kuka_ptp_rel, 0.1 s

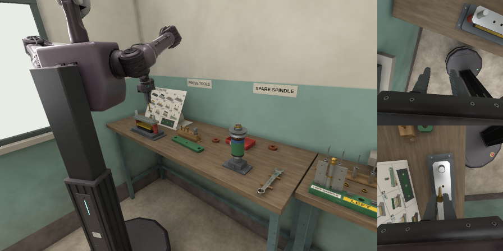R joints 112 18 -115 99 -69 17 110, 467 -52 246, 0 -1 -100, -87 50 0, 11. L joints 132 55 -126 114 -80 20 -52, 441 273 316, 0 0 -100, -27 -96 0, 38. Torso joints 871. Base. Camera -684 -657 561, 89 26 -37, 25 -97 -8

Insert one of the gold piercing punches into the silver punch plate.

R: PTP_REL {A1 -1.54, A2 -0.76, A3 -0.47, A4 -0.82, A5 0.80, A6 -1.21, A7 0.07}
R: GRIP(0.0)
L: PTP_REL {A1 -0.01, A2 -0.09, A3 0.06, A4 0.06, A5 0.00, A6 0.01, A7 0.14}
